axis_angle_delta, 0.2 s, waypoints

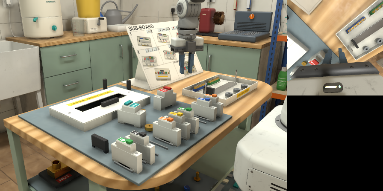R 521 -182 119, 0 -1 -100, -58 -81 1, 22. Base. Camera -10 674 373, 62 -71 -34, -76 -65 -1

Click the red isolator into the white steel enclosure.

position: 0.1 5.5 0.0; rotation: 0.05 0.02 1.00 13.3
base: 0.0 0.0 0.0
